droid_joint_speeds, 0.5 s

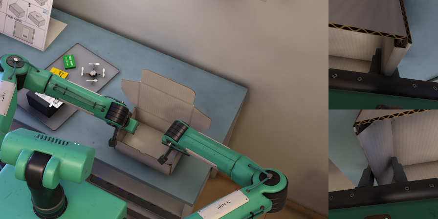R joints 90 35 -110 108 -114 66 -100, 589 -134 870, 29 2 -96, -1 100 1, 34. L joints 82 30 -105 106 54 -71 86, 592 88 846, 38 0 -92, 0 100 0, 9. Torso joints 644. Base. Camera -258 -373 2356, 54 20 -82, 45 -89 8

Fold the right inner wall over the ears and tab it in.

[-0.02, 0.05, -0.03, 0.09, -0.30, -0.03, 0.17, 1.00, 0.00, 0.00, 0.00, 0.00, 0.00, 0.00, 0.00, 1.00, 0.000, 0.000, 0.000, 0.000]
